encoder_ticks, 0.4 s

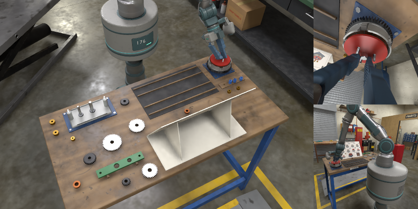R joints -34 40 121 45 -23 -22, 564 272 86, 62 8 -78, -13 99 0, 17. Torso joints 274. Base. Camera 1384 -624 1084, -55 32 -77, 52 86 -1
1667,2504,3420,2565,1791,1795,17,274,0,0,2048

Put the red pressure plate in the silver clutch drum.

1667,2519,3417,2544,1782,1817,0,274,0,0,2048
